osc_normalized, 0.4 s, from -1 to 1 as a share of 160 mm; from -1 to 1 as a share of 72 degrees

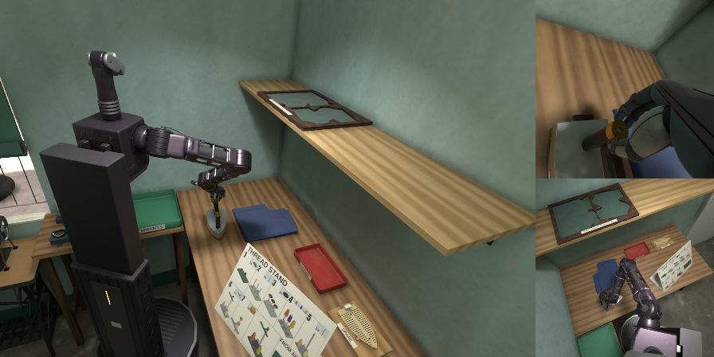R 395 -242 138, 0 0 -100, 96 -27 0, 20, tips 12 21 104, 20 54 106, 5 54 105, -8 33 56, -18 33 50. Base. Camera -794 -709 1048, 84 15 -51, 22 -97 8

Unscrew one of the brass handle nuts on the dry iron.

[0.001, 0.000, 0.000, 0.001, 0.000, 0.090, 0.90, 0.000, 0.021, -0.005, 0.000, -0.008, -0.002, 0.000, -0.011, -0.005, 0.000, -0.001, -0.019, 0.005, 0.000, -0.017, 0.000, 0.000, 0.000]
